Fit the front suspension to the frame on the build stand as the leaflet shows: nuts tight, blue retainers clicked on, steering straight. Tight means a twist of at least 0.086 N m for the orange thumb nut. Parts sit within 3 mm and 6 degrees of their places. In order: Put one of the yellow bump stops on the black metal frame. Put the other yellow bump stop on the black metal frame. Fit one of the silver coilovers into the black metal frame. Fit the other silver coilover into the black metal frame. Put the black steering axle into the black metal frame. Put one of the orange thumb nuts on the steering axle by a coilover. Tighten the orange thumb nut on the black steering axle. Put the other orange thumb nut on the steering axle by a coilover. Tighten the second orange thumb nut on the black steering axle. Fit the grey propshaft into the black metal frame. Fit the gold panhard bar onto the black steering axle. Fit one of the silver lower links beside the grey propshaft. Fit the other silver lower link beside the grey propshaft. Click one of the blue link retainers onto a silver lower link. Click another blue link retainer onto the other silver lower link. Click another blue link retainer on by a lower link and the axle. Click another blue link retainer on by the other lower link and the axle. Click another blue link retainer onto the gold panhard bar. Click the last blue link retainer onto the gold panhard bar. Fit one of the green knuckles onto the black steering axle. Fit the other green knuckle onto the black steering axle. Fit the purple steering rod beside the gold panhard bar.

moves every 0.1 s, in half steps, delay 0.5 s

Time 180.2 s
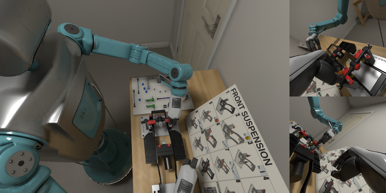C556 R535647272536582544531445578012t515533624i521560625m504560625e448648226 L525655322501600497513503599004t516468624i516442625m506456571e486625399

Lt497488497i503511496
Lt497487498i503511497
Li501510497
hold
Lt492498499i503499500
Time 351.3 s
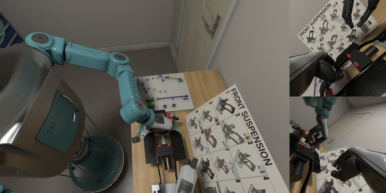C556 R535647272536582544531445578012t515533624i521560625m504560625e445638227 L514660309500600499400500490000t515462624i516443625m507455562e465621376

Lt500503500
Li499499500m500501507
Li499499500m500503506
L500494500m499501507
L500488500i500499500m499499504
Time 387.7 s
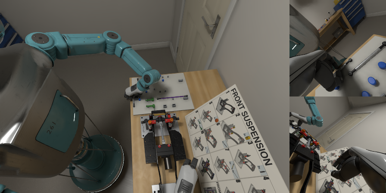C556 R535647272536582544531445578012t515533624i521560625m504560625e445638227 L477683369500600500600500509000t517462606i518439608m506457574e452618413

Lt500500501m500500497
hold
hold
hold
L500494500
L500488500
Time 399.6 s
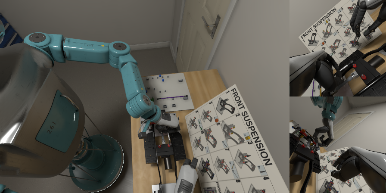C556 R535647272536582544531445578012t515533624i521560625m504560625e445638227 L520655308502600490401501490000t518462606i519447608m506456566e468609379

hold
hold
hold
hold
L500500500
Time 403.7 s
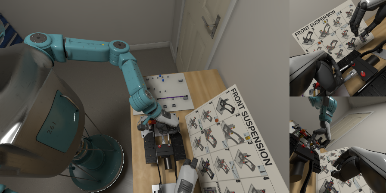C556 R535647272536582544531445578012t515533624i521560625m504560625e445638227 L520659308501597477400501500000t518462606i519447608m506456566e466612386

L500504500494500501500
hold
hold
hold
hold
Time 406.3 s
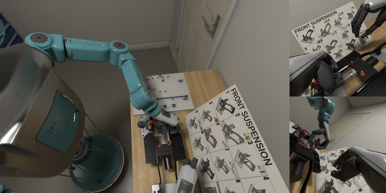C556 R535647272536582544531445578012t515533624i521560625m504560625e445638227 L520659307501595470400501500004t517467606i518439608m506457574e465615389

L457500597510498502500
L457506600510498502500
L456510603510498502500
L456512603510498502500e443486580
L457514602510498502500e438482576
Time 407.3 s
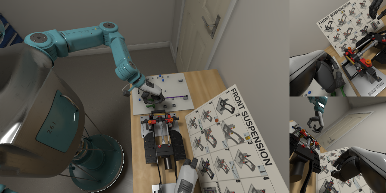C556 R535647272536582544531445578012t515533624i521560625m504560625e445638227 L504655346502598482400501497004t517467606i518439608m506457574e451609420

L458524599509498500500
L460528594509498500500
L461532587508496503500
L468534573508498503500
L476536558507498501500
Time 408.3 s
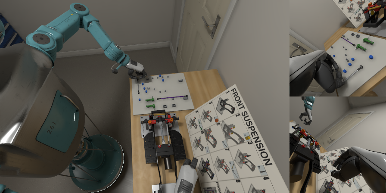C556 R535647272536582544531445578012t515533624i521560625m504560625e445638227 L483668396500600498400500492004t517467606i518439608m506457574e411598445

hold
hold
hold
hold
hold
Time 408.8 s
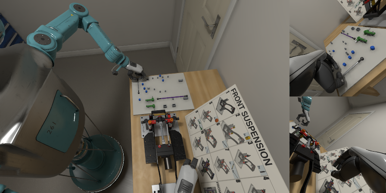C556 R535647272536582544531445578012t515533624i521560625m504560625e445638227 L482674399500600499400500492004t517467606i518439608m506457574e409598446

L500502500
L500508500
L500512500503500501500
L502512499
L502512499
L500512500
L500512500
L500512500
L500512500
L500512500
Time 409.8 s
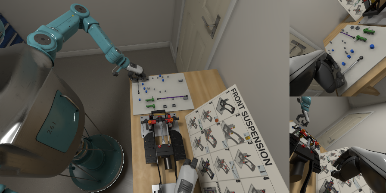C556 R535647272536582544531445578012t515533624i521560625m504560625e445638227 L482676399500600500400500492004t517467606i518439608m506457574e410599445

L500512500
L500510500
L500510500
L500512500
L500512500
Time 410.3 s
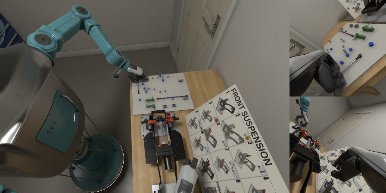C556 R535647272536582544531445578012t515533624i521560625m504560625e445638227 L482679399500600500400500492004t517467606i518439608m506457574e411600445

L500512500
L500510500
L500500500
hold
Li499499502
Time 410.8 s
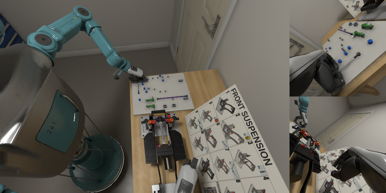C556 R535647272536582544531445578012t515533624i521560625m504560625e445638227 L482682399500600500400500492004t517467606i518439608m506457574e412602445

hold
hold
hold
Lt500498500i500502500
L498502501t500495500i500505500
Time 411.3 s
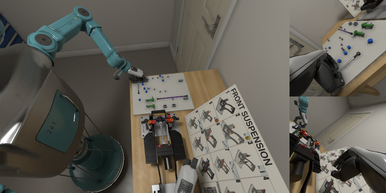C556 R535647272536582544531445578012t515533624i521560625m504560625e445638227 L482683399500600500400500492004t517467606i518440607m506457574e412602445

hold
Li500505500
Li500505500
Lt500499500
Lt500503500i500501500
L500504500t501500499i501502499m500500499
Lm500500497
L499504498t500497499i500503499
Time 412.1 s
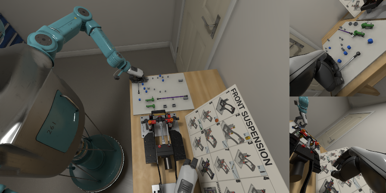C556 R535647272536582544531445578012t515533624i521560625m504560625e445638227 L482683399500600500400500492000t517462606i519444608m506457574e412602445

L497504499m500500497
L497506499m500500497
Lm500500497
Lm500500497
Lm500500497
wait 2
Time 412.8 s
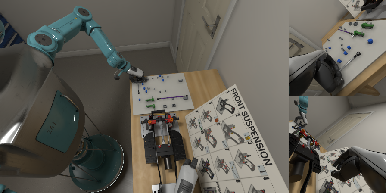C556 R535647271536582544531445578012t515533624i521560625m504560625e445638227 L482683399500600500400500492000t517463606i519447607m507456570e412602445

L500496500
L498490501
L500484500
L500480500
L500474500
L501466497
L506456484498498501500
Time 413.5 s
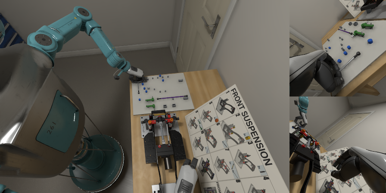C556 R535647272536582544531445578012t515533624i521560625m504560625e445638227 L482682399500600500400500492000t517463606i519447608m507456566e412602445

L511448466494498501500
L517444443491498500500
L524442425490500498500i501503498
L528446414490498498500
L529450411488498499500
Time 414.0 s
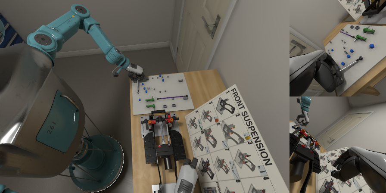C556 R535647272536582544531445578012t515533624i521560625m504560625e445638227 L482675398500600500400500491000t517463606i519447608m507456566e410599445

L528452409488498499500e575516467
L527456408488498499500
L528460405488498499500
L530462404488498499500
L530464404488498499500
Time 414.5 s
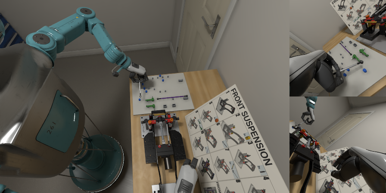C556 R535647272536582544531445578012t515533624i521560625m504560625e445638227 L488661381501600492401500490000t517463606i519447608m507456566e419602443

L529468402490498498500e574508432
L531472401490498498500e570504427
L531476401488498497500e564506424
L530484400488498497500e556510423
L528492400488498497500
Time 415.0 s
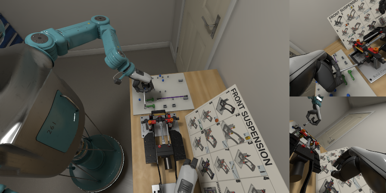C556 R535647272536582544531445578012t515533624i521560625m504560625e445638227 L495649355502598481401500488000t517463606i519447608m507456566e440606431

L528508409488498497500
L523526423488498499500
L515542451490498498500
L507550477
L501544493
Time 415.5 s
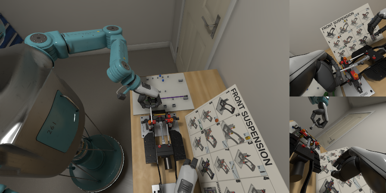C556 R535647272536582544531445578012t515533624i521560625m504560625e445639227 L503643328504596472401500486000t517463606i519447608m507456566e457609411

L499532498
hold
L501506502
hold
hold
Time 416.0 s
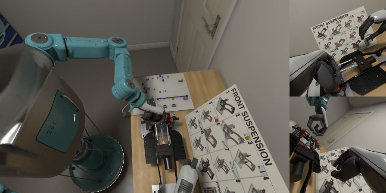C556 R535647272536582544531445578012t515533624i521560625m504560625e445639227 L507652314505594465401499484000t517463606i519447608m507456566e462615398

hold
hold
hold
L500498500494500501500e497496508
L498496501488500499500
L498496501486500498500
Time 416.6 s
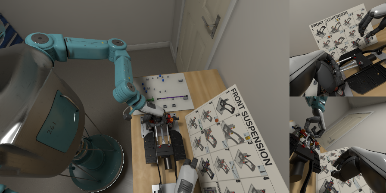C556 R535647272536582544531445578012t515533624i521560625m504560625e445639227 L507655314505593465401500484000t517463606i519447608m507456566e461618398

L501498502487500500500
L503498501490492498500
L503498501495486498500
hold
L500500500499496498500
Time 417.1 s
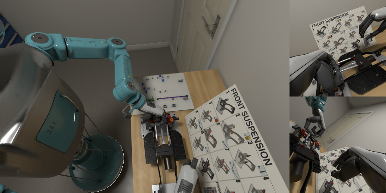C556 R535647272536582544531445578012t515533624i521560625m504560625e445638227 L507654314506591460401499484000t517463606i519447608m507456566e460618399

hold
L500500500
hold
hold
hold
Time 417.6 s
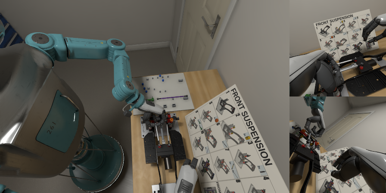C556 R535647272536582544531445578012t515533624i521560625m504560625e445638227 L508654314509589455402499478000t517463606i519447608m507456566e459620401

L500502500
L500504500
L500504500501498502500
Lt501498499i500504498
L499502498
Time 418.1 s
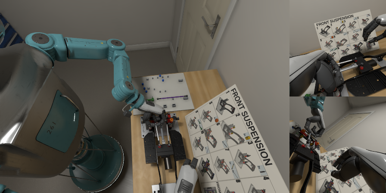C556 R535647272536582544531445578012t515533624i521560625m504560625e445638227 L508654314510589455402500478000t517463606i519447608m507456566e459620401

L499508498
L500510500
L500510500
L500508500
L500506500
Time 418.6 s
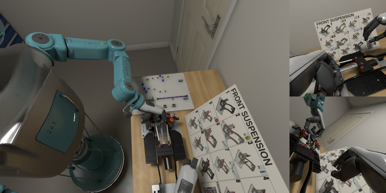C556 R535647272536582544531445578012t515533624i521560625m504560625e445638227 L508655314510589455403499477000t517463606i519447608m507456566e459620400

hold
hold
hold
hold
L500498500
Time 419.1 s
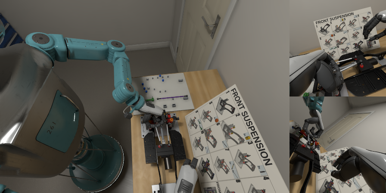C556 R535647272536582544531445578012t515533624i521560625m504560625e445638227 L508657314510589455403499477000t518463606i519448608m507456566e458621400

L500494500500502500500
L501494502502510499500
L504496503502516499500
L503498501500512500500
hold
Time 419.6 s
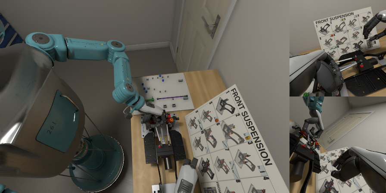C556 R535647272536582544531445578012t515533624i521560625m504560625e445638227 L508657314510589455403499477000t518463606i519448608m507456566e458622400

hold
hold
hold
hold
hold
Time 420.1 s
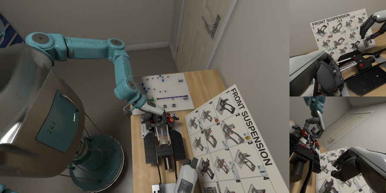C556 R535647272536582544531445578012t515533624i521560625m504560625e445638227 L508656314506589455401499485000t518463606i519448608m507456566e458620402

L500502500
L500504500
L500506500
L500506500
L500506500
L500506500
hold
L498502501
hold
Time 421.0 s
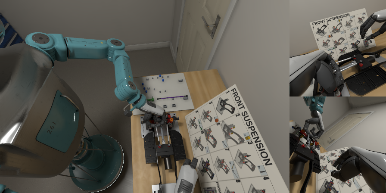C556 R535647272536582544531445578012t515533624i521560625m504560625e445638227 L508657314506589455401499485000t518463606i519448608m507456566e458621402

hold
L500500500
hold
hold
L500502500
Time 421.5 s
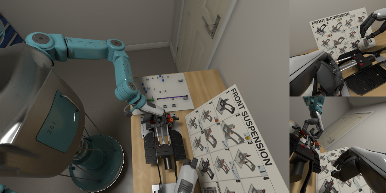C556 R535647272536582544531445578012t515533624i521560625m504560625e445638227 L508658314506589455401499485000t518463606i519448608m507456566e458621402

L500506500e501496502
L500508500
L500508500
L500508500
L500504500500502500500
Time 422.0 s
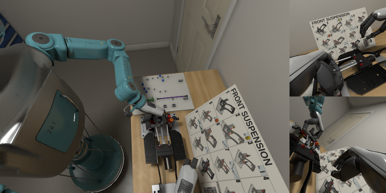C556 R535647272536582544531445578012t515533624i521560625m504560625e445638227 L508658314506589455401499485000t518463606i519448608m507456566e458621402

hold
hold
hold
hold
Lt500499500i500502499
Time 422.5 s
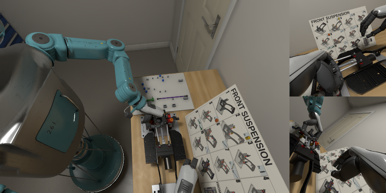C556 R535647272536582544531445578012t515533624i521560625m504560625e445638227 L508660314506589455401499485000t518463606i519448608m507456566e458621402

Lt500501500i500501500
Li500499500
Lt500502500i500498500
Lt500503500i500497500
Lt500503500i499496500
Li499494500m500500502
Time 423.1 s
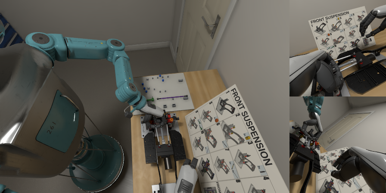C556 R535647272536582544531445578012t515533624i521560625m504560625e445638227 L508660314506589455401500486000t518463606i519448608m507456566e457621402

Lt500499500
Lt500499500m500500502
Lm500500502
Lm500500502
Lm500500502
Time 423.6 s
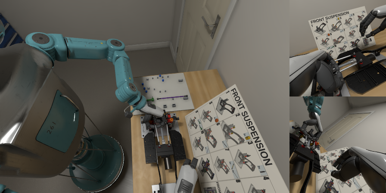C556 R535647272536582544531445578012t515533624i521560625m504560625e445638227 L508660314506589455401499486001t518466606i519445608m507456566e457621402

L500496500m500500502
L500488500m500500502
L500478500504500500500m500500502
L499472498516500501500m500500502
L500468496526500503500m500500502
L502468495531500505500m499500502
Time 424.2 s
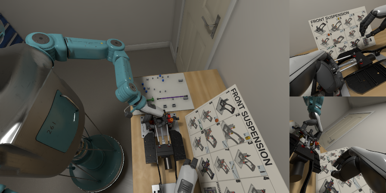C556 R535647272536582544531445578012t515533624i521560625m504560625e445638227 L508660314506589455401499486003t518466606i518440608m507457570e457621402

L502468495536500505500
L502468495536500505500
L501470493536500505500e527452445
L499474494534500506500
L500480496526500503500
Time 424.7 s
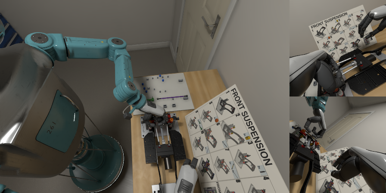C556 R535647272536582544531445578012t515533624i521560625m504560625e445638227 L508653314505594467401500486003t518466606i518440608m507457573e461617398

hold
hold
hold
hold
hold
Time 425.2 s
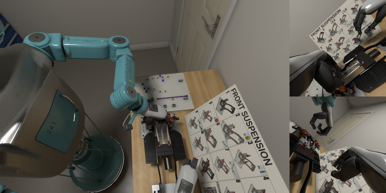C556 R535647272536582544531445578012t515533624i521560625m504560625e445638227 L508646314500600497401500486003t518466606i518440608m506457574e468606385

Lt500503505i499496506
Lt500516514i497482515
Lt501533518i496465516
Lt499537513i498464510
Lt499528505i500472501
Lt497517499
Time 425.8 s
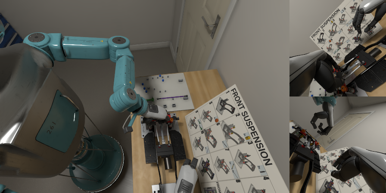C556 R535647272536582544531445578012t515533624i521560625m504560625e445638227 L508645314500600500401500486003t518466606i518440608m506457574e469604382

Lt498509498
hold
L500496500t499495501i500503501
L500484504t499488501i500508501
L501470511i500512501
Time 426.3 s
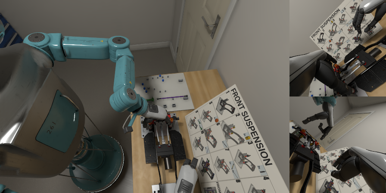C556 R535647272536582544531445578012t515533624i521560625m504560625e445638227 L508646314500600500401500486064t517506625i515397625m506457574e469604382

L504472538t500488500i500511500
L507482565t500489500i500507499
L509496589500502500500t500488500i500508499
L508506600t500488500i500512500e470496591
L509510604t500489500i500512500
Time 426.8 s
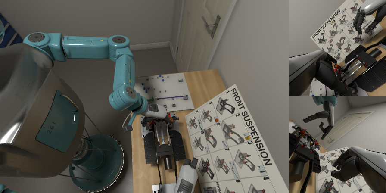C556 R535647272536582544531445578012t515533624i521560625m504560625e445638227 L508643314500600500401500486060t515503625i515401626m506457574e469604382

L509512604t500490500i500512500
L509518604501502502500t500491500i500512500
L509520604t500492500i500512500
L508520602t500491500i500505500
L508522602t500497500i500506500e443494567
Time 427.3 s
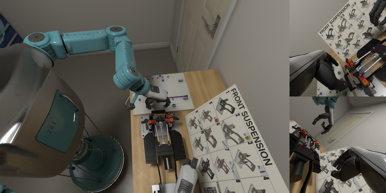C556 R535647272536582544531445578012t515533624i521560625m504560625e445638227 L510641334501600500401501486035t515487625i515418625m506457574e465602399

L510524601500502500500t500496500e442492560
L510526601t500497499i500506499e441494554
L508528602t500498500i500502500
L508528602
L509530600
